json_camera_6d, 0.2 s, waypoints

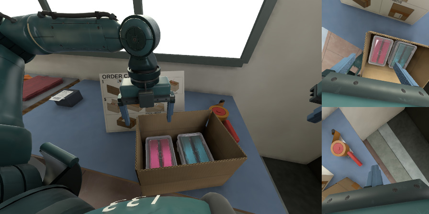R 443 31 333, 19 56 81, 82 36 -44, 0. L -36 35 339, 0 78 62, 99 -7 10, 110. Base. Head 23 39. Camera 491, 0 -78 -63
{"right": {"position": [0.443, 0.031, 0.333], "rotation": [0.541, -0.745, 0.390, 0.819, 0.363, -0.444], "gripper": 0.000}, "left": {"position": [-0.036, 0.035, 0.339], "rotation": [-0.120, -0.617, 0.778, 0.993, -0.071, 0.097], "gripper": 0.110}, "base": [0.000, 0.000, 0.000], "head": [0.398, 0.679]}

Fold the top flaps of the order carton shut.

{"right": {"position": [0.436, 0.031, 0.335], "rotation": [0.475, -0.776, 0.415, 0.866, 0.330, -0.376], "gripper": 0.000}, "left": {"position": [-0.036, 0.035, 0.339], "rotation": [-0.120, -0.617, 0.778, 0.993, -0.071, 0.097], "gripper": 0.110}, "base": [0.000, 0.000, 0.000], "head": [0.395, 0.679]}
